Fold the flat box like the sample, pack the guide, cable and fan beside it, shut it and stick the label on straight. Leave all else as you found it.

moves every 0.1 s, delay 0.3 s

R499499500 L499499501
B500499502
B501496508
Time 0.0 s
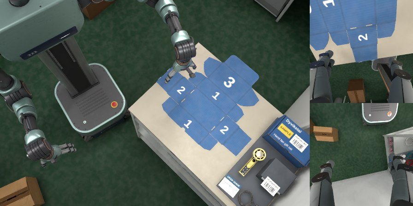C574 R392833284500600500585500553126t500425646i512574647m488574647e352801348 L530819379500600500415500447126t500575645i512426647m488426647e501770453

B501493516
B502489525
B503485533
B504482541
R498500500 L498498499 B505479549
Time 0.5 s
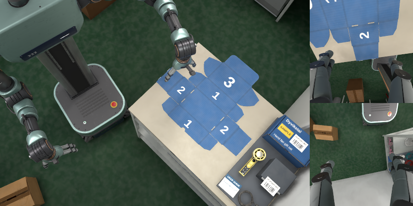C574 R395833283500600500583500556126t500425646i512574647m488574647e352801346 L530819383500600500417500444126t500575645i512426647m488426647e499770455

B505476556
B506473561
B507471567
B508469572
B508468575
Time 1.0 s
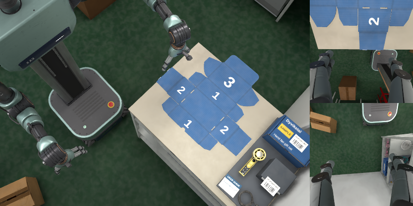C574 R408833279500600500572500569126t500425646i512574647m488574647e355801334 L524819400500600500428500431126t500575645i512426647m488426647e483770465

B508466580
B509464582
B509463584
B510463586
B510463587
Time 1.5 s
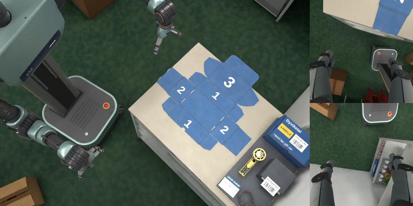C574 R428833277500600500553500585126t500425646i512574647m488574647e365801316 L511819422500600500447500415126t500575645i512426647m488426647e454770476

B509464585
B509464585
B509465582
B508467576
B508467575
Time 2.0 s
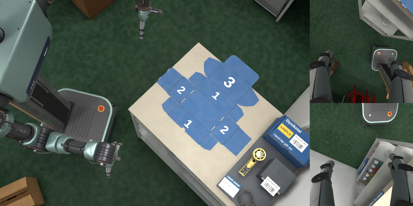C574 R457833282500600500521500598126t500425646i512574647m488574647e381801299 L485819447500600500479500402126t500575645i512426647m488426647e417770478

B507470569
B507473563
B506475557
B505478550
B504481544
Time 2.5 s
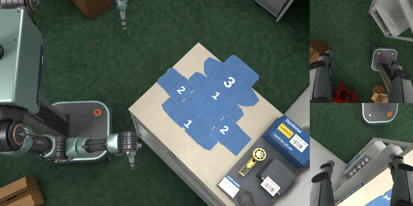C574 R475833291500600500496500600126t500425646i512574647m488574647e400801289 L462819458500600500504500400126t500575645i512426647m488426647e384770471

B503485536
B502488529
B501491520
B501495511
B500497504
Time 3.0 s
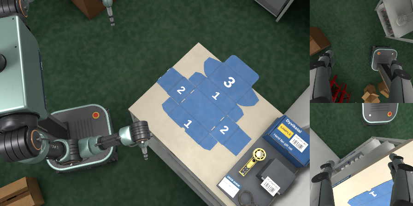C574 R487833302500600500478500597126t500425646i512574647m488574647e413801285 L443819463500600500522500403126t500575645i512426647m488426647e365770462

B500494504
B500487508
B500478514
B500469518
B500461522
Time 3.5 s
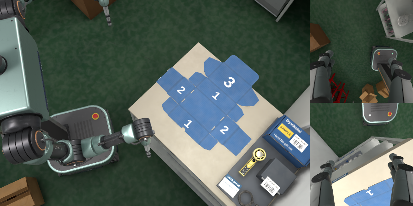C574 R489833304500600499474500597126t500425646i512574647m488574647e416801284 L439819464500600500526500403126t500575645i512426647m488426647e361770458

B500454527
B500448531
B501443534
B501438538
B501434540
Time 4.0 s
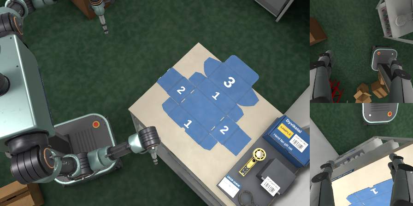C574 R496833294500600500467500594126t500425646i512574647m488574647e424801270 L434819449500600500534500406126t500575645i512426647m488426647e357771441

B501430542
B502428543
B502427544
B502426545
B501428544
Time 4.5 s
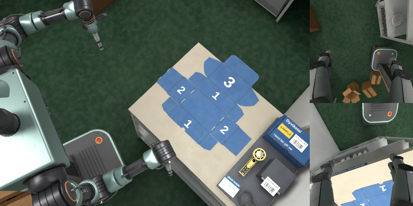C574 R511833280500600500453500588126t500425646i512574647m488574647e442801247 L427819425500600500547500412126t500575645i512426647m488426647e352771406

B501430542
B501431541
B501436539
B501440537
B501446533
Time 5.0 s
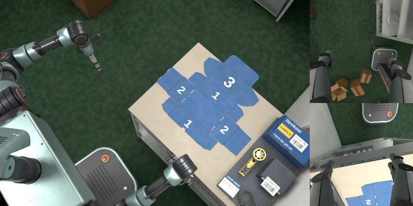C574 R529833267500600500440500580126t500425646i512574647m488574647e467801224 L424819397500600500560500420126t500575645i512426647m488426647e352771366

L499500500 B501452528
B500458525
B500466521
B500474516
B500482511
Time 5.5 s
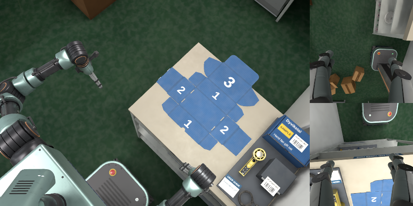C574 R545833259500600500431500572126t500425646i512574647m488574647e489801209 L424819375500600500569500428126t500575645i512426647m488426647e358771335

B500491506
hold
hold
hold
hold
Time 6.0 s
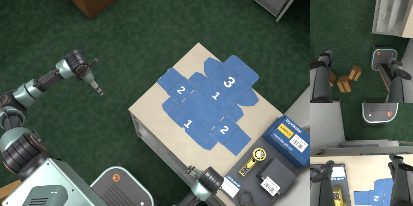C574 R551833257500600500427500569126t500425646i512574647m488574647e499801203 L425819367500600500573500431126t500575645i512426647m488426647e361770322

hold
hold
hold
hold
hold
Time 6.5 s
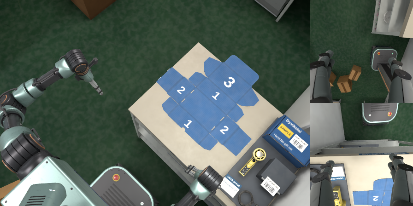C574 R551833258500600500427500569126t500425646i512574647m488574647e499801203 L425819368500600500573500431126t500575645i512426647m488426647e360770322

R517494507506511501500t500508500i500492500m500492500 L514501502502501494500t500492500i500509500m500509500
R534490515512522502500t500512500i500488500m500488500 L528502504504502488500t500488500i500512500m500512500
R543488518515527502500t500511500i500489500m500489500 L536503505504503485500t500489500i500511500m500511500
R540490518515527502500t500509499i500490499m500490499 L537503506505503484500t500491500i500511500m500511500
R534492519515526502500t500507500i500489500m500489500 L535504506505503484500t500493500i500511500m500511500
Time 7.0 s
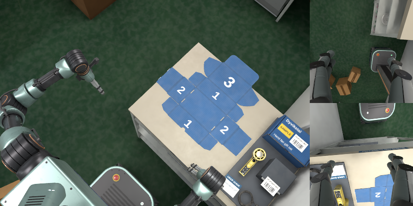C574 R555832260500600505435496576122t500430646i512569647m488569647e502800202 L428820369506600501572497431122t500570646i512431647m488431647e361771322

R530494519515526503500t500506500i500489500m500489500 L532505506505502485500t500494500i500511500m500511500
R528496518515526506500t500506500i500488500m500488500 L532506506505502486500t500494500i500511500m500511500
R526498518514526508500t500507500i500489500m500489500 L534506506506502487500t500494500i500511500m500511500
R524500518514526509500t500507500i500489500m500489500 L535506506507502488500t500493500i500511500m500511500
R522500519514526509500t500508500i500488500m500488500 L536506506508502488500t500492500i500511500m500511500
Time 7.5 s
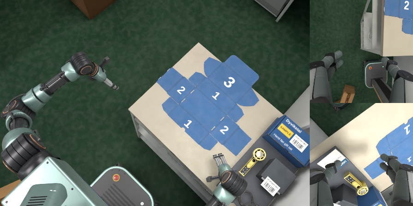C574 R574828271503595531478471593091t500443646i512551647m488551647e520796197 L448823373533594508566484426091t500557646i512449647m488449647e367778319

R519499519514525509500t500509500i500488500m500488500 L534507505508501489500t500491500i500512500m500512500
R517499518514525509500t500509500i500488500m500488500 L534507505508501489500t500491500i500512500m500512500
R516500518515525511500t500509500i500495500m500495500 L534507506508501490500t500491500i500505500m500505500
R515502519515524513500t500510500i500496500m500496500 L535507506508501490500t500491500i500505500m500505500
R513504520514523514500t500512500 L536508506509501491500t500489500
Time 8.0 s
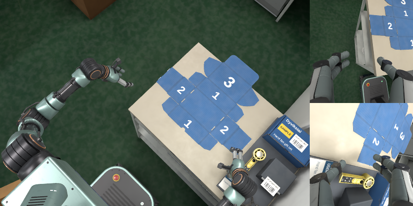C574 R586828282507586551527449582062t500455646i512534647m488534647e526793197 L467826376552584518559480422063t500546646i512465647m488465647e378788312

R511506520513523514500t500502499i500496499m500496499 L536509506509501493500t500498499i500503499m500503499
R509507520514524514500t500508498i500491498m500491498 L535509506509500493500t500491498i500509498m500509498
R507507520514524513500t500503499i500498499m500498499 L534508506509500493500t500497499i500502499m500502499
R505507519514523514500t500510498i500495499m500495499 L532509505509500493500t500490498i500505499m500505499
R504507518513521513500t500501501i500504501m500504501 L531508505509501494500t500499501i500496501m500496501
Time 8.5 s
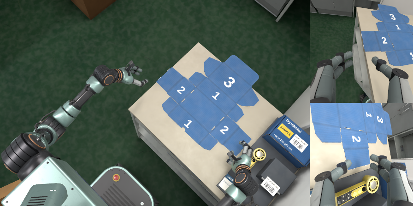C574 R593829292513574566565444551044t500467646i512529647m488529647e527792200 L484830380564572527555482418045t500534646i512472647m488472647e393795306

R503508518513520513500t500499501 L530509505508501496500t500500501
R502508519513519513500 L530508505507500497500
R501509518513518513500 L528508505507500497500
R500509518512518513500 L526508505507500497500
R499509517512518513500 L525508504507500498500
